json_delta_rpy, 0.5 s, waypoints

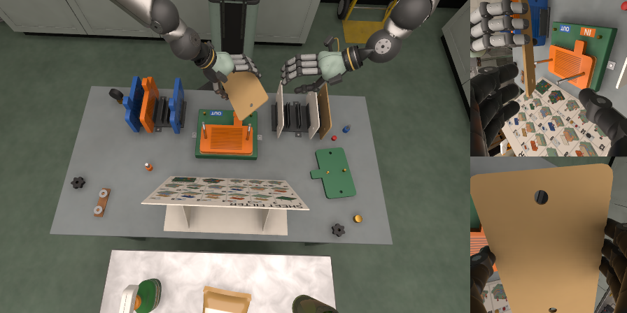R 468 43 234, -13 61 -78, -38 70 61, 108, tips 0 -66 146, 23 60 147, 0 60 147, -23 60 147. L 504 197 295, 2 -78 -63, 0 63 -78, 64, tips 0 42 145, 23 -40 147, 0 -40 147, -23 -40 147. Base. Camera 987 32 906, -37 1 -93, -4 100 3

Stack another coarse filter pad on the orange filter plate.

{"right": {"position": {"x": 44.9, "y": -23.2, "z": -1.4}, "rotation": {"roll": -13.5, "pitch": -8.5, "yaw": 26.0}, "grip": 0.74, "thumb": {"thumb_x": 0.0, "thumb_y": 21.3, "thumb_z": 2.6}, "index": {"index_x": 0.0, "index_y": -10.2, "index_z": 1.3}, "middle": {"middle_x": 0.0, "middle_y": -11.3, "middle_z": 1.3}, "ring": {"ring_x": 0.0, "ring_y": -11.3, "ring_z": 1.3}}, "left": {"position": {"x": -0.7, "y": -0.7, "z": -0.2}, "rotation": {"roll": 0.1, "pitch": 0.0, "yaw": -0.1}, "grip": 0.85, "thumb": {"thumb_x": 0.0, "thumb_y": 23.5, "thumb_z": 0.2}, "index": {"index_x": 0.0, "index_y": -22.6, "index_z": 0.2}, "middle": {"middle_x": 0.0, "middle_y": -22.5, "middle_z": 0.2}, "ring": {"ring_x": 0.0, "ring_y": -22.6, "ring_z": 0.2}}, "base": {"forward": -0.1, "left": 0.0, "turn_left": 0.0}}
